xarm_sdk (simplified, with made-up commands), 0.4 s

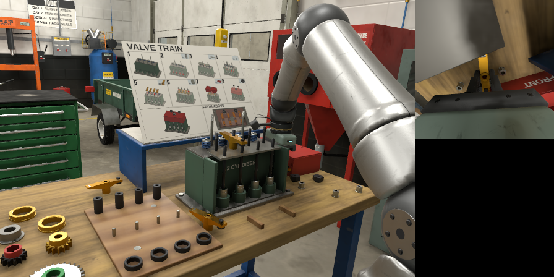R 580 -336 29, 0 0 -100, 95 -30 0, 21. Base. Camera -55 367 366, 80 -54 -26, -55 -83 4
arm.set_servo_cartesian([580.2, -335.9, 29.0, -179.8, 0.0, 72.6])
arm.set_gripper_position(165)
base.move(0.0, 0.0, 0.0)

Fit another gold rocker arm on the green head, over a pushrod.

arm.set_servo_cartesian([580.2, -335.8, 106.8, -180.0, 0.0, 57.2])
arm.set_gripper_position(0)
base.move(0.0, -0.1, 0.0)
